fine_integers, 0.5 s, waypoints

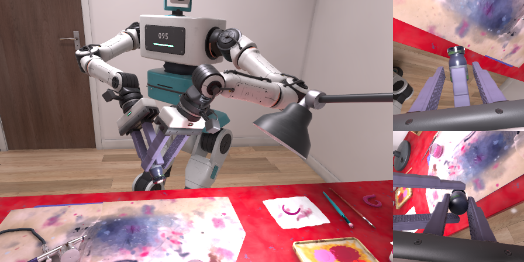R 489 284 101, 26 69 -67, 15 -72 -68, 32. L 488 292 104, 23 -42 -88, 96 -7 28, 54. Camera 931 732 454, -75 -54 -38, -60 80 5
48922,28410,10143,-23368,-524,-3899,3244,48829,29234,10382,19996,17447,-1406,5420

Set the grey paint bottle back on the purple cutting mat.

48918,28413,10155,-23343,-493,-3898,2320,48959,29041,9952,20054,17394,-1331,5420
